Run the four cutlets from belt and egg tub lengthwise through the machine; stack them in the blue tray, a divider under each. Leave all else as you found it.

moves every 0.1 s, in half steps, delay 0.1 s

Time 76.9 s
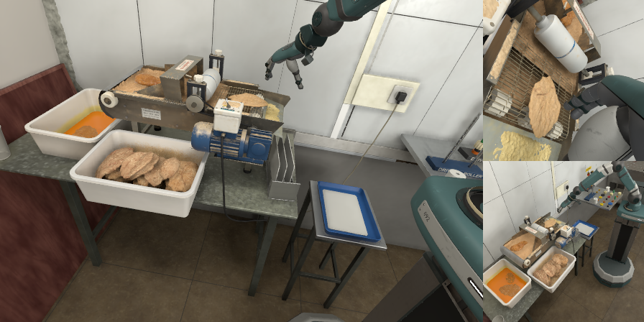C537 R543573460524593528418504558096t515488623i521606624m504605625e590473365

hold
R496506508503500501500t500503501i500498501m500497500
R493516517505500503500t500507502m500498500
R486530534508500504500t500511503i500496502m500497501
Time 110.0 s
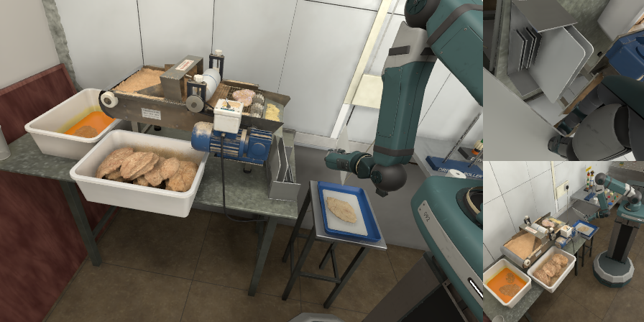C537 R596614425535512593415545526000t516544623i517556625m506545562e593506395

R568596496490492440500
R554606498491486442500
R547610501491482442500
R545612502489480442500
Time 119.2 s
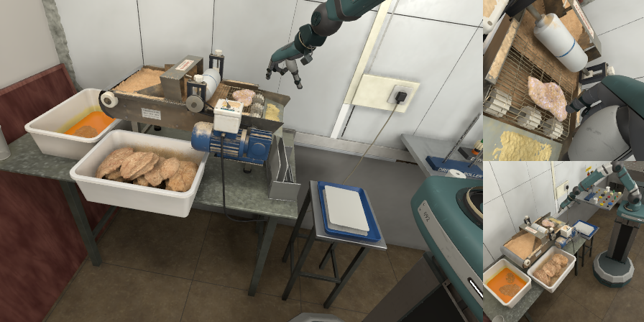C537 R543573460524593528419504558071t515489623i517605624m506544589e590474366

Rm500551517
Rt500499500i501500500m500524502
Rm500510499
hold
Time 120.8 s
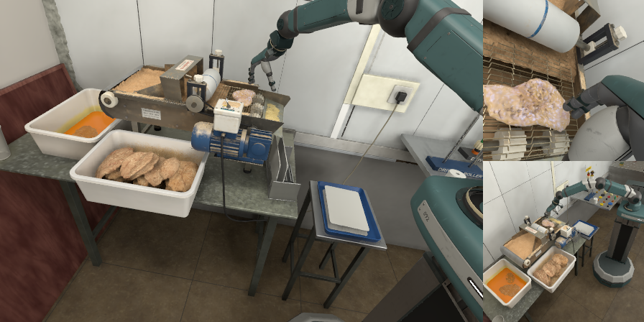C537 R529589489520598501435513575096t515490624i521604625m504605625e578512392

R494540515499504503500
R497530505
R500522500
R503512497499504503500
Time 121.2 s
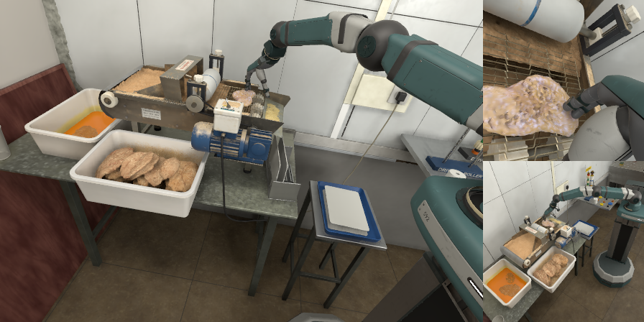C537 R527598493519598497438514578096t515490624i521604625m504605625e576527396

R511504494495512504500
R521502487489520506500
R527500480485528507500
R530500475484530508500i500497501m500498501
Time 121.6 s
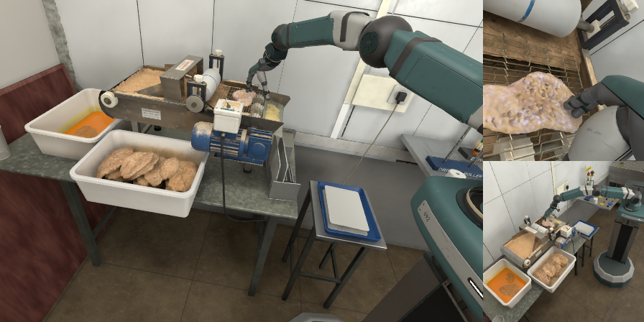C537 R528599491515599493445514582096t515490624i521606624m504606625e577524396

R526500472484530508500
R519500468484530508500i500496501m500497501
R515500463485528507500
R508500461485524505500i500497501m500495501
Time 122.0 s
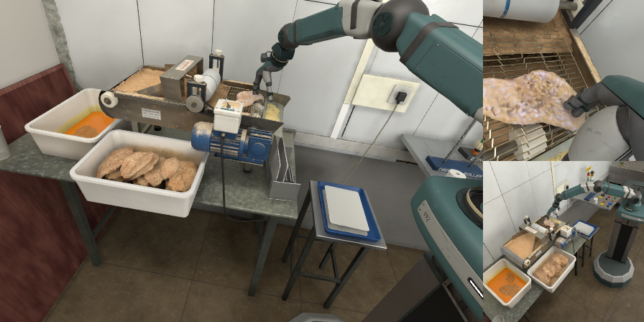C537 R532598486505598481463520591096t515490624i521605624m504607625e580515394

R502500461487522504500
R497500461489520506500
R495500461489518506500m500496501
R493500460489518504500
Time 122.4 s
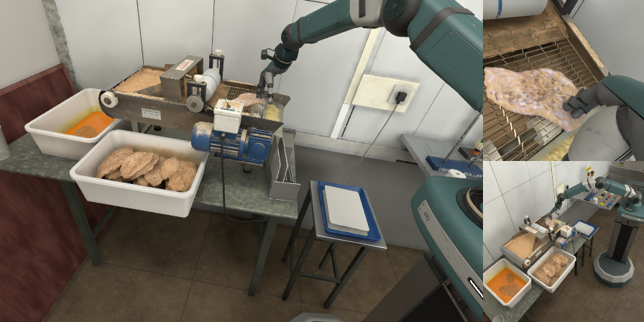C537 R533597478496596473477525594096t515490624i521604625m504604625e580507391

R492500463491516503500
R491500467492514503500m500499500
R491502473494510502500
R494502483496506501500
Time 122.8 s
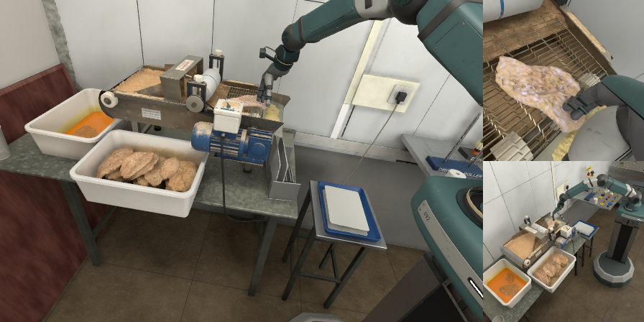C537 R532597471489594469488530595096t515490624i521604625m504602626e580502388

Ri499498500
R497502497m501500500
hold
Rt500503501i500497501m501497500
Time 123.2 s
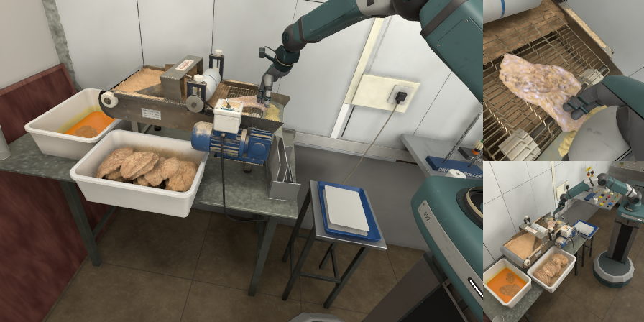C537 R531597469488594468490531595096t515490624i521603625m504603626e580501387

R497492497t500506502i500495502m500499500
R497480497t500503501i501497501
R496474501504490499500t500505501i500497501m500499500
R496472506514478497500t500512502i500493501m500496500
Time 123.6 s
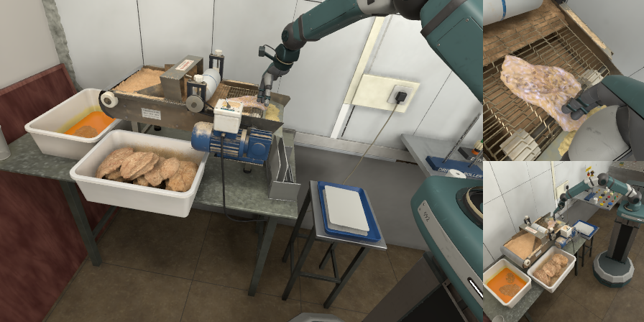C537 R531595468488594468490531594092t515494625i521599626m504602625e580500387

R493484511524466496500t500520503i500487502m500493501
R492496513532458495500t500496499i500503499m500499500
R492504513537454492500i500507498m500501500
R494510513539454489500
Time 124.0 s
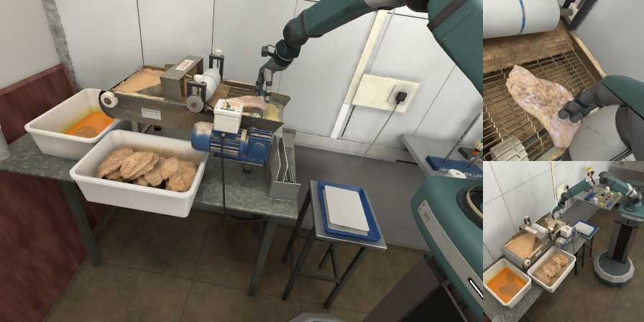C537 R530592471497598482468516593073t515507627i521591627m504597626e581496385

R494512513540456488500
R494512513542456486500
R493512511543458483500
R493514511545462483500
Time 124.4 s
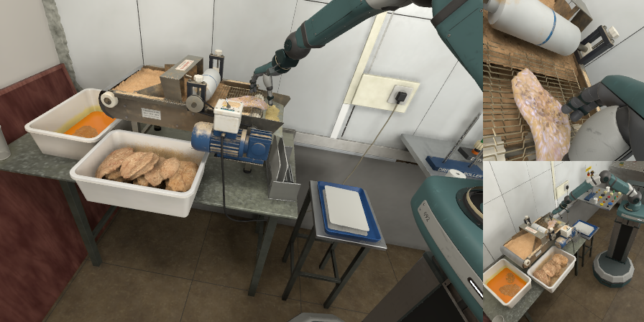C537 R529594475507599513439494579090t515494625i521599625m504600626e580494383

R495514510542466481500
R497512510537472483500
R498508507527480487500
R497506505516488492500
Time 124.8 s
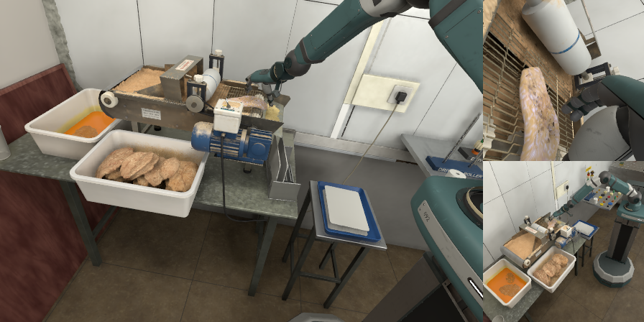C537 R528596479512588545419482557091t515494625i521599625m504600626e579495383

R499504503509494497500
R500502500504498499500
hold
hold
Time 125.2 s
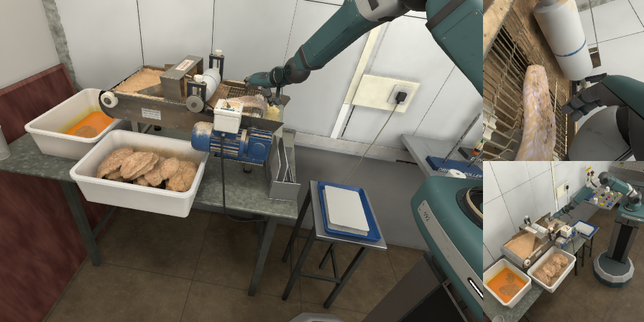C537 R528597480513584553416481550091t515494625i521599625m504600626e579496384

R501506502503500503500t500499500i500502500m500501500
R503518503510500503500
R508534504517500507500i500501500
R508540506524500509500
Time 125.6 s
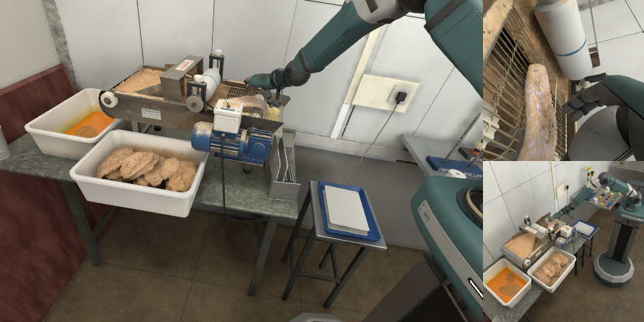C537 R528599480512582556416478550093t515493625i521601625m504600626e578498384

R506536504522500507500
R505526503515500506500
hold
R502506499502500499500
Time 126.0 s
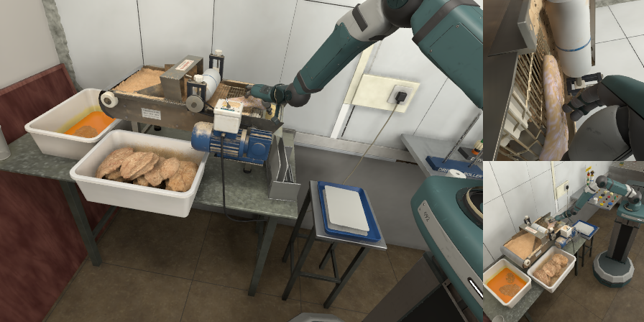C537 R529605482507574567417466545093t515493625i520602625m504600626e577504388

hold
Ri502497501
R501504502t500505500i501491501m500495500
R499506503500500500500t500511500i501486501m500489500
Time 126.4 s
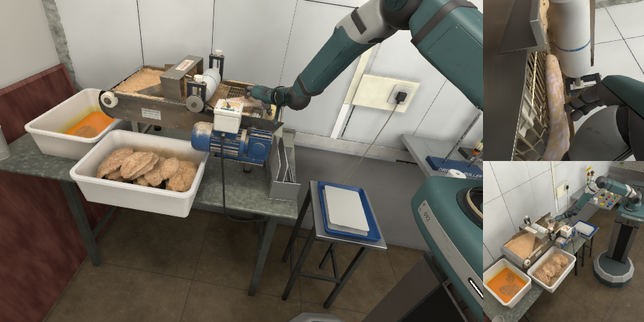C537 R529605481507573569418465545093t515493625i520602625m504600626e577505388

R496506506502500499500i501486501m500489500
R496506506t500509499i501500500m500489499
R497506503t500510500m500488500
R497504503497500499500t500511500m500494500
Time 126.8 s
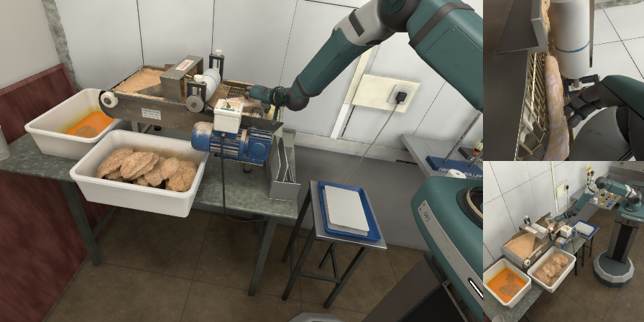C537 R528606482506571570418464544072t515506624i520598625m504587625e577506388

R496502506497500497500t500505500i501490501m501500500
R496498506492500494500t500509499i501484501m500499499
R495496504487500492500t501514499i501482501m500496499
R495496504484500491500t501514498i501485500m500495499
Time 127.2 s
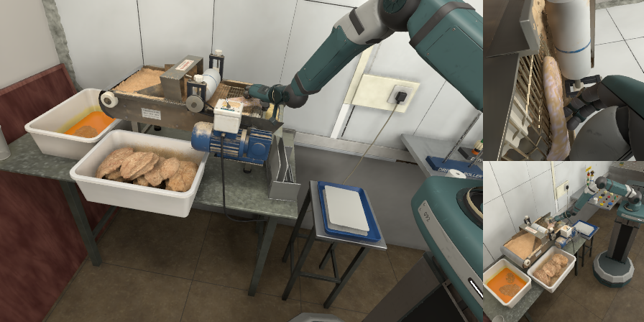C537 R527605483507574567417467545058t515514624i520591625m504582625e577506388

R496496506484500491500t501512499i501486500m500495500
R496498506487500492500i501487500m500495500
R497500503489500493500m500496500
R497500503489500493500t500507499i501489499m500495500
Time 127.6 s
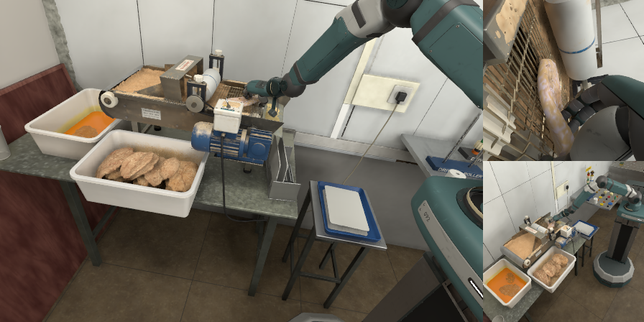C537 R526603484510579561415475547042t516523624i520584626m504575624e577504387

R497502503492500494500t500504499
R497502503494500496500t500501500i501492500
R499504503t500499500
R500504500497500497500t500497501i501495500
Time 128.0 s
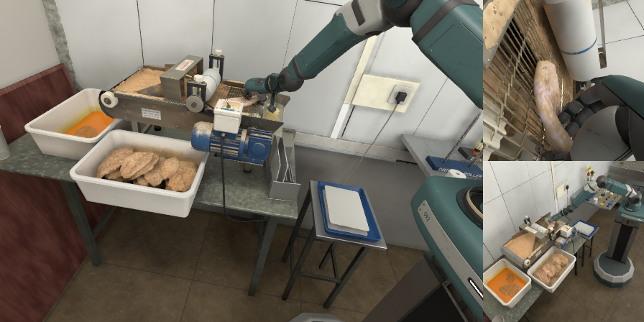C537 R525603484512581558415479548034t516527623i520580625m504572624e576503387

R502506499i501496500
Rt500498501i501497500m500500501
Rt500498500
R502506499497500497500t499500500i501496500
R499504503492500496500t500506499i500492499m500497499
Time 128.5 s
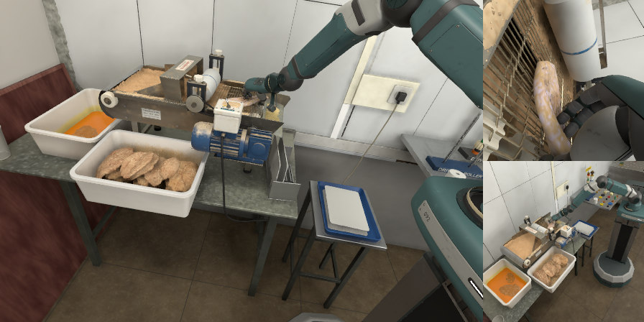C537 R525603484512581557415479548039t516522624i520580626m504572625e576504387

R497504503489500493500t501512498i500489499m500495499
R497504503t501514497i500488499m500495499
R497504503t501512497i501488498m500496499
R496504501i501489498m500496499
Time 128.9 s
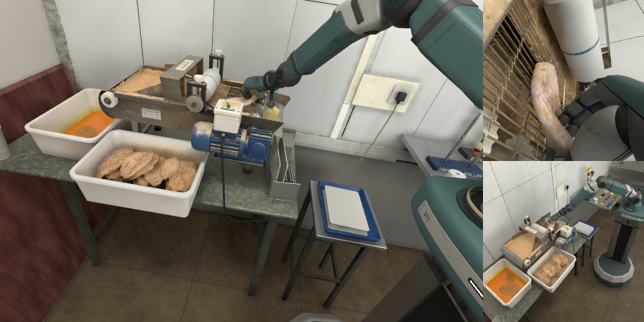C537 R524602485514583554414483548025t516531623i520575625m504567624e576504387

R496502501t500508498i501489498
R495502504m500497500
R495502504499498498500
R494504502t501507498i500491498m500498500
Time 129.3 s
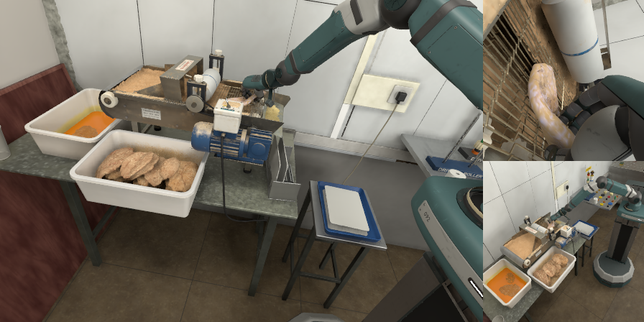C537 R523602486514583554414483548018t515534622i521571625m504563624e576504387

R494504502t501508499i500491499m500498500
R494504502497500499500t501508498
R496504501i500492499m500498500
Rt501509497i500491498m500497499
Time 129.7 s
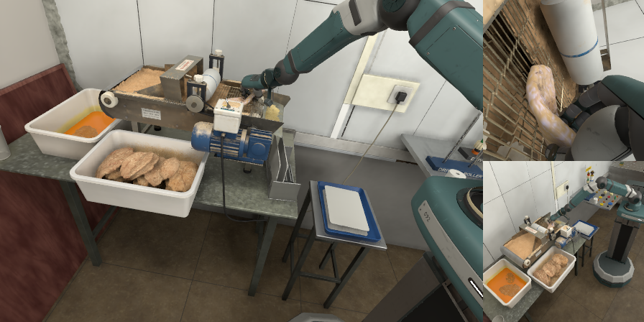C537 R522602486514583554414483548014t515536622i521568625m504561624e575505387

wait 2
R496492499t502508498m500497500
R494474500
R492448501496502501500
R491428499494506506500
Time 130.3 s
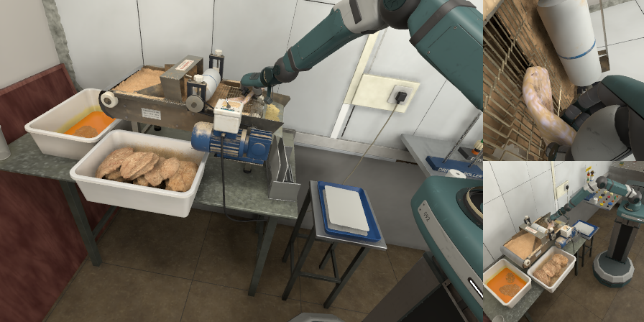C537 R521599486514583554414484547011t515537622i521565624m504561624e576504387

R492424496487510511500i500493499m500496499
R494432494484514514500t501507498
R496452495486514513500
R499472496491510510500t501508498m500495498
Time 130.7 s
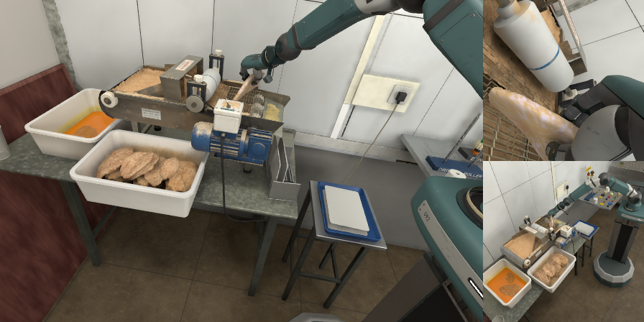C537 R519585485511588546418482555009t516538622i521563625m504560625e577496383

R501486497i499494498
R502494499498502501500
R500500500t501509497
hold
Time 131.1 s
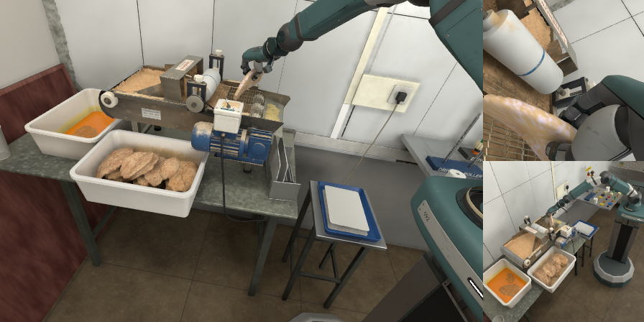C537 R519581484509591541422481560008t516538623i521563625m504560625e578494382

hold
hold
R509492495
R518484492497502499500
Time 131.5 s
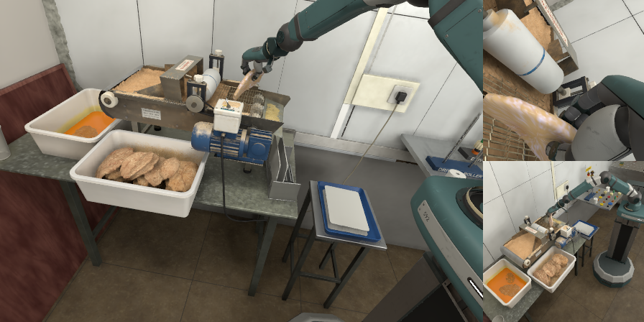C537 R519581485509591541422481560008t516539622i520563625m504560625e578495382

R535470486494506500500
R552456480489510499500
R569446472485512499500
R580440467485514499500
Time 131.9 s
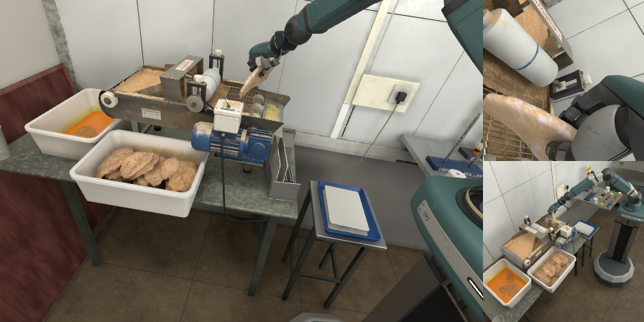C537 R526575482511592536424484564008t516539622i520563625m504560625e582488379

R584442461483516499500
R587446458481518500500
R590452455478520499500
R591458452478520499500
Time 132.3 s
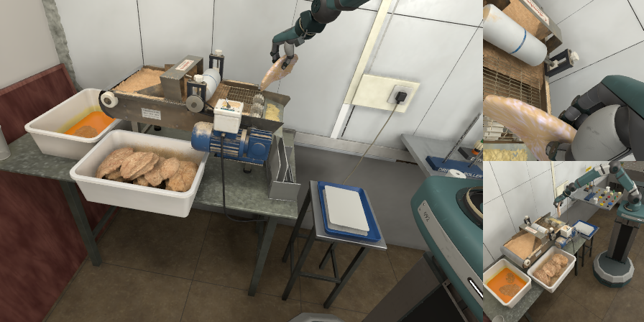C537 R544563473515596524433492574008t516539622i520563625m504560625e591476369

R593464450477522499500
R591470446477524499500
R592476441477526499500
R592482441475526500500
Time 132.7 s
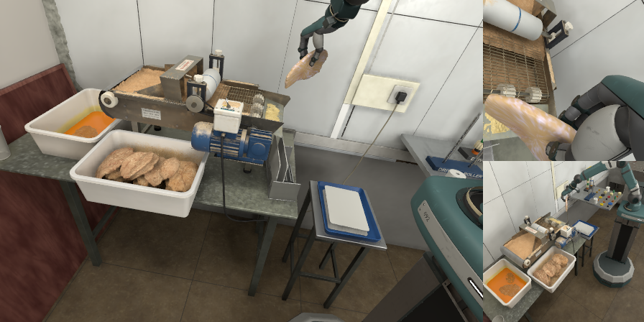C537 R563556461517598506445505584008t516539622i520563625m504560625e600467359

R592486441475528500500
R588490443477528501500
R576492449481524500500
R562492460483520499500
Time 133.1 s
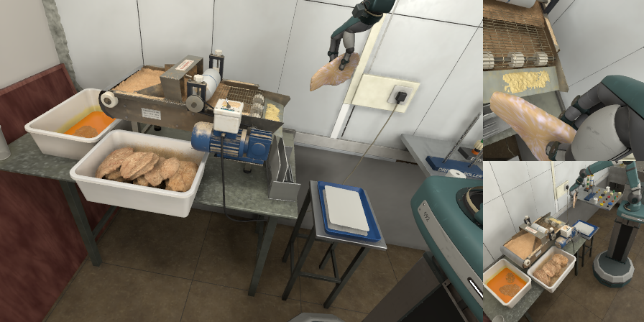C537 R582553447515598486463519591008t516539622i520563625m504560625e607462350

R544496473487514500500
R526498485492510501500
R515498493
hold
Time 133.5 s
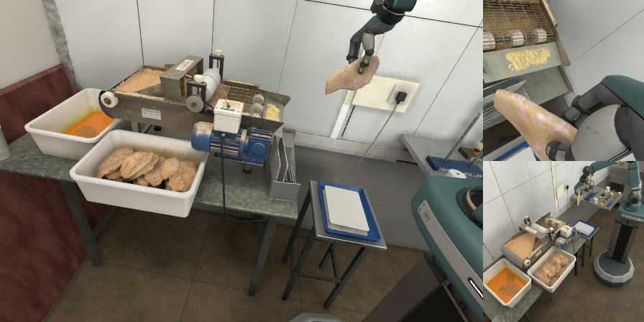C537 R591552440512596475474527593007t516539622i520563625m504559625e609461346

hold
R500500500
hold
B503500500
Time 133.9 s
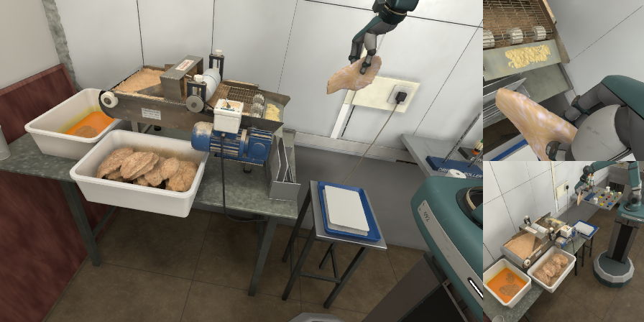C537 R592552440512596475474528593007t516539622i520563625m504559625e610461346

B509500500
B517500500
B523500500
B530500500
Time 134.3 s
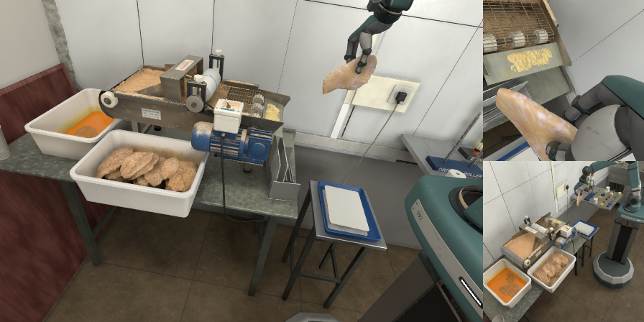C537 R587552440512596475474528593007t516539622i520563625m504559625e606461346

B536500501
B541500501
B547500500
B552500500
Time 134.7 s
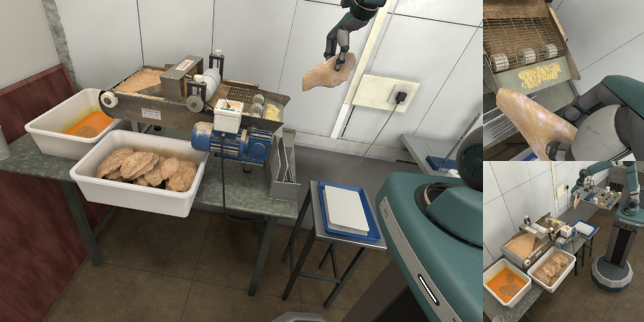C537 R571552440512596475474528593007t516539622i520563625m504559625e591461346

B557500500
B560500501
B564500500
B567500500
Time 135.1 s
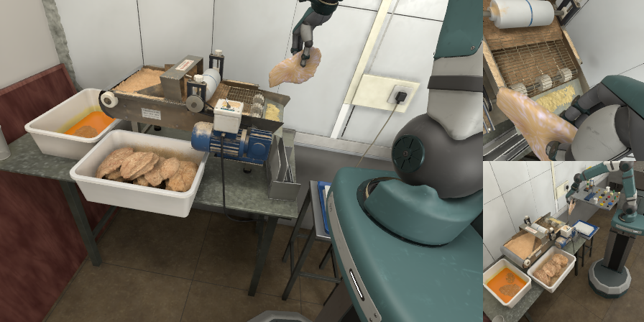C537 R545552441513596475474528592007t516539622i520563625m504559625e567461347

B570500500
B571500501
B572500501
B573500501
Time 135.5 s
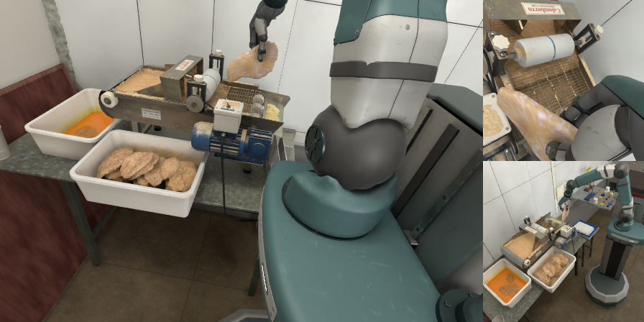C537 R515552441513596475474528592007t516539622i520563625m504559625e536461347

B573500500
B572500500
B571500500
B569500500
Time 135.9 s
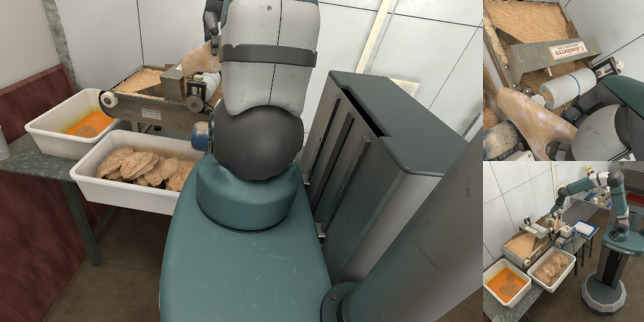C537 R483552441513596475474528592007t516539622i520563625m504559625e505461347

B566500500
B562500501
B559500501
B554500500
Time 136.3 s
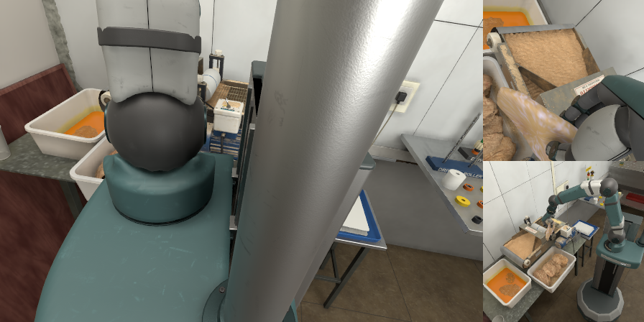C537 R455552441513596475474528592007t516539622i520563625m504559625e476461347

B549500500
B544500500
B539500500
B532500500
